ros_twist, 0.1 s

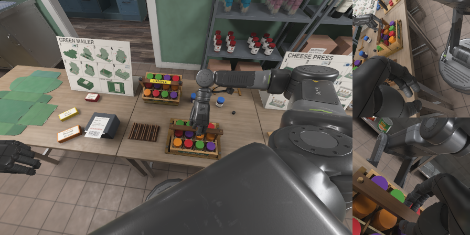R 266 -257 932, -3 10 -99, -84 54 8, 18, tips 16 29 124, 24 62 126, 7 62 125, -10 43 56, -22 42 51. L 334 320 1047, 0 0 -100, 33 94 0, 10, tips 15 -34 125, 24 -60 125, 6 -59 125, -10 -40 66, -21 -39 59. Base. Head -27 56. Camera 55 -32 1459, 50 -25 -83, -45 -89 0

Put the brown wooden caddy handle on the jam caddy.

right_twist: {linear: {x: 0.000, y: 0.000, z: 0.000}, angular: {x: 0.00, y: 0.00, z: 0.00}}
right_gripper: {position: 0.003}
right_thumb: {thumb_x: 0.000, thumb_y: 0.000, thumb_z: 0.000}
right_index: {index_x: 0.000, index_y: 0.000, index_z: 0.000}
right_middle: {middle_x: 0.000, middle_y: 0.000, middle_z: 0.000}
right_ring: {ring_x: 0.000, ring_y: 0.000, ring_z: 0.000}
right_little: {little_x: 0.000, little_y: 0.000, little_z: 0.000}
left_twist: {linear: {x: 0.000, y: 0.000, z: 0.000}, angular: {x: 0.00, y: 0.00, z: 0.00}}
left_gripper: {position: 0.010}
left_thumb: {thumb_x: 0.000, thumb_y: 0.000, thumb_z: 0.000}
left_index: {index_x: 0.000, index_y: 0.000, index_z: 0.000}
left_middle: {middle_x: 0.000, middle_y: 0.000, middle_z: 0.000}
left_ring: {ring_x: 0.000, ring_y: 0.000, ring_z: 0.000}
left_little: {little_x: 0.000, little_y: 0.000, little_z: 0.000}
cmd_vel: {linear: {x: 0.000, y: 0.000}, angular: {z: 0.00}}
head: {pan: 0.00, tilt: 0.00}
